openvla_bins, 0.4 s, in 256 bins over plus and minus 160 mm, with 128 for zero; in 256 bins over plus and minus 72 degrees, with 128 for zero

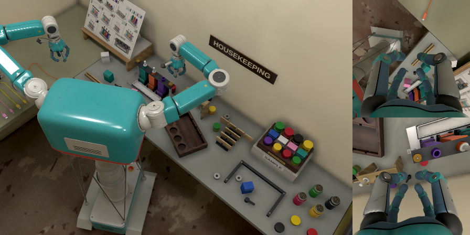R 1 -239 1742, -4 55 83, 18 -82 55, 25, tips 0 -19 123, 19 0 123, 0 19 123, -19 0 123. L -611 -320 1725, -3 57 82, -67 -63 41, 35, tips 0 24 123, 24 0 123, 0 -24 123, -24 0 123. Base. Camera 1545, 4 -56 -83

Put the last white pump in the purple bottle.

197 169 103 127 137 142 50 128 128 128 128 128 128 128 128 128 128 128 128 128 128 128 128 128 128 70 128 128 128 128 128 128 128 128 128 128 128 128 128 128 128
